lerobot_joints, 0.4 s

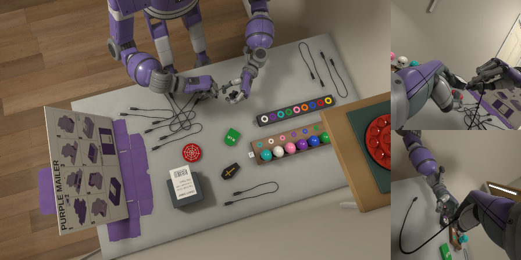R joints 20 17 -8 126 66 -66 -64, 411 -33 149, 46 40 -79, 9 86 49, 0, tips 15 38 124, 16 58 125, 7 45 63, -10 43 56. L joints 21 29 -26 103 115 -28 -27, 428 3 118, 0 -96 -30, -93 11 -35, 10, tips 17 -29 106, 18 -65 107, 6 -43 74, -10 -40 66. Torso joints 468. Base. Camera 733 -263 1181, -21 10 -97, 41 91 1
{"right_j1.pos": 19.9, "right_j2.pos": 17.1, "right_j3.pos": -7.7, "right_j4.pos": 125.6, "right_j5.pos": 66.2, "right_j6.pos": -65.8, "right_j7.pos": -64.4, "right_grip.pos": 0, "right_thumb_x.pos": 15.3, "right_thumb_y.pos": 37.9, "right_thumb_z.pos": 123.8, "right_index_x.pos": 15.8, "right_index_y.pos": 57.7, "right_index_z.pos": 125.4, "right_middle_x.pos": 6.9, "right_middle_y.pos": 45.4, "right_middle_z.pos": 62.9, "right_ring_x.pos": -10.4, "right_ring_y.pos": 42.6, "right_ring_z.pos": 55.7, "left_j1.pos": 21.3, "left_j2.pos": 28.8, "left_j3.pos": -25.8, "left_j4.pos": 102.6, "left_j5.pos": 114.5, "left_j6.pos": -27.6, "left_j7.pos": -26.8, "left_grip.pos": 11, "left_thumb_x.pos": 17.4, "left_thumb_y.pos": -28.8, "left_thumb_z.pos": 106.3, "left_index_x.pos": 18.0, "left_index_y.pos": -64.9, "left_index_z.pos": 107.4, "left_middle_x.pos": 6.5, "left_middle_y.pos": -43.5, "left_middle_z.pos": 73.8, "left_ring_x.pos": -10.1, "left_ring_y.pos": -40.2, "left_ring_z.pos": 65.8, "t1.pos": 468.3, "forward.pos": 0.0, "left.pos": 0.0, "turn_left.pos": 0.0}

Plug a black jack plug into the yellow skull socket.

{"right_j1.pos": 21.3, "right_j2.pos": 16.8, "right_j3.pos": -9.6, "right_j4.pos": 125.5, "right_j5.pos": 63.9, "right_j6.pos": -66.5, "right_j7.pos": -63.8, "right_grip.pos": 0, "right_thumb_x.pos": 17.2, "right_thumb_y.pos": 53.6, "right_thumb_z.pos": 117.9, "right_index_x.pos": 18.6, "right_index_y.pos": 40.4, "right_index_z.pos": 118.6, "right_middle_x.pos": 6.9, "right_middle_y.pos": 45.4, "right_middle_z.pos": 62.8, "right_ring_x.pos": -10.4, "right_ring_y.pos": 42.3, "right_ring_z.pos": 56.1, "left_j1.pos": 26.2, "left_j2.pos": 50.6, "left_j3.pos": -36.9, "left_j4.pos": 111.9, "left_j5.pos": 93.7, "left_j6.pos": -15.3, "left_j7.pos": -0.8, "left_grip.pos": 11, "left_thumb_x.pos": 17.6, "left_thumb_y.pos": -29.1, "left_thumb_z.pos": 106.0, "left_index_x.pos": 18.0, "left_index_y.pos": -64.9, "left_index_z.pos": 107.4, "left_middle_x.pos": 6.5, "left_middle_y.pos": -43.5, "left_middle_z.pos": 74.0, "left_ring_x.pos": -10.0, "left_ring_y.pos": -40.4, "left_ring_z.pos": 65.2, "t1.pos": 468.2, "forward.pos": 0.0, "left.pos": 0.0, "turn_left.pos": 0.0}
